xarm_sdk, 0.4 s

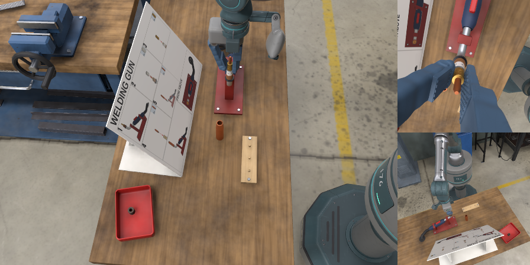R 636 -169 208, 0 0 -100, -100 -7 0, 14. Base. Camera 568 440 928, 14 -47 -87, -98 -19 -6
arm.set_servo_cartesian([635.8, -169.3, 207.6, -180.0, 0.1, -86.2])
arm.set_gripper_position(132)
base.move(0.0, 0.0, 0.0)

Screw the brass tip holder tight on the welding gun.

arm.set_servo_cartesian([638.1, -162.8, 207.1, -180.5, 0.2, -137.9])
arm.set_gripper_position(105)
